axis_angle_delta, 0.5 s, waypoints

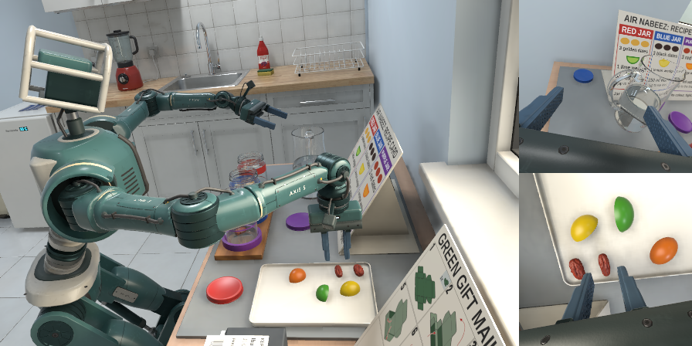R 564 -360 69, 0 0 -100, -96 27 0, 33. L 619 253 216, 74 -56 -36, -60 -80 0, 110. Base. Camera 265 -1125 637, 17 90 -39, 96 -24 -12

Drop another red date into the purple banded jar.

right position: 0.1 0.0 -4.1
left position: 0.0 0.0 0.0
base: 0.0 0.0 0.0
